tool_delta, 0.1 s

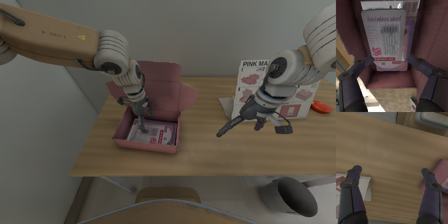R 251 352 215, 0 100 0, -98 0 -18, 126, tips 0 -74 146, 0 73 147. L -85 412 298, 14 99 -1, 12 0 99, 70, tips 0 40 140, 0 -47 143. Base. Head 0 49. Camera 502, 0 76 65, 100 0 0

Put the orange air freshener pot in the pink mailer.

R500500500t500499500i500499500 L513483465499502481493t500500500i500507498 B500500500 E500500
